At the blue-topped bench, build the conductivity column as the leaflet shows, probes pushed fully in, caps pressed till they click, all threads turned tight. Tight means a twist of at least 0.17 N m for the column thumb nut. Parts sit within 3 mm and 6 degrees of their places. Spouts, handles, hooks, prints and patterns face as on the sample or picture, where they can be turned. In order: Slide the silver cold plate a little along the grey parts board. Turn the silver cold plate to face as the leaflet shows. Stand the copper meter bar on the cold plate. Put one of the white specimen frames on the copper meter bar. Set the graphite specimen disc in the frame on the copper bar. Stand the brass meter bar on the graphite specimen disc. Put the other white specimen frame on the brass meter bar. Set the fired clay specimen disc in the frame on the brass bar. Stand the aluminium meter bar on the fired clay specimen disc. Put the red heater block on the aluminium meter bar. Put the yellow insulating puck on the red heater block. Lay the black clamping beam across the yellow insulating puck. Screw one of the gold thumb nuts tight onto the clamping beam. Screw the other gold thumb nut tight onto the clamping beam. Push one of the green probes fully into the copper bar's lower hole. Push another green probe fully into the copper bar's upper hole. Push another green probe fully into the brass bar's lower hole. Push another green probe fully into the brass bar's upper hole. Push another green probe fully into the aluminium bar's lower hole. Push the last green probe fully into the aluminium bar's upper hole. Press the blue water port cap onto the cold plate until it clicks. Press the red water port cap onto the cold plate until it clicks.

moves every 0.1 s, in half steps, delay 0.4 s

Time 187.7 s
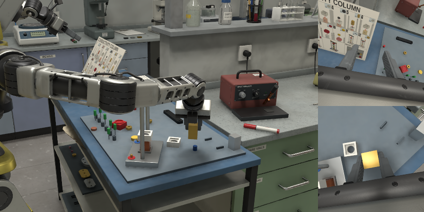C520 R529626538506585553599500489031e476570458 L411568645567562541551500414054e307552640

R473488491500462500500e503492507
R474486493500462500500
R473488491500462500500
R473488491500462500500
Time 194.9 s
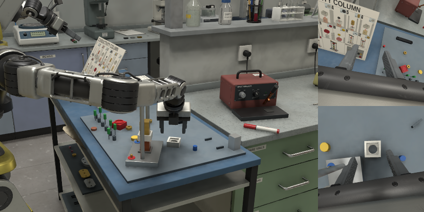C520 R513634548502589546600500495065e477571461 L411568645567562541551500414054e307552640

hold
hold
R499506503
R500516506
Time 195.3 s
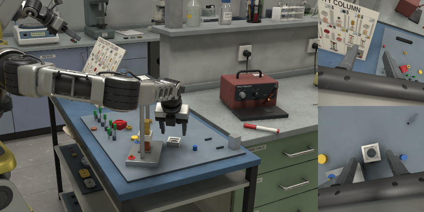C520 R514636550509589545598500481065e477570463 L411568645567562541551500414054e307551640

R502530510497502499500
R502538512
R502538510
R501530508
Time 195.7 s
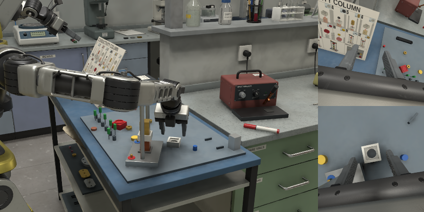C520 R513638550509589545598500480065e478571463 L411569645567562541551500414054e307551640

R502520506
R501512504
hold
hold
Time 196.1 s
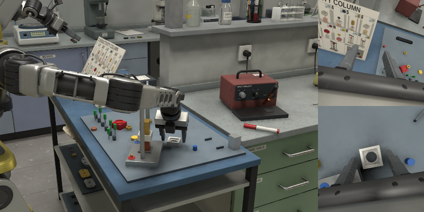C520 R514645553510589544598500480065e479573466 L411568645567562541551500414054e307551640

R500500500500500500475
hold
hold
hold
